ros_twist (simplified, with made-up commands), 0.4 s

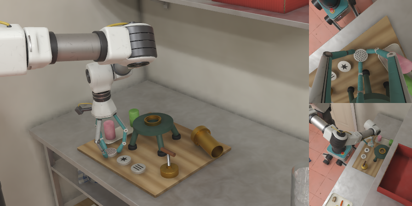R 459 25 26, 0 0 -100, 89 45 0, 44, tips 0 -27 199, 25 14 200, -25 14 199. Camera -252 -1180 873, 55 71 -44, 77 -64 -8

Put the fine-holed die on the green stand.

twist: {linear: {x: 0.005, y: -0.001, z: 0.067}, angular: {x: 0.02, y: -0.04, z: -0.03}}
gripper: {position: 0.028}
thumb: {thumb_x: 0.000, thumb_y: 0.004, thumb_z: -0.001}
index: {index_x: -0.005, index_y: -0.004, index_z: -0.001}
middle: {middle_x: 0.004, middle_y: -0.003, middle_z: -0.002}
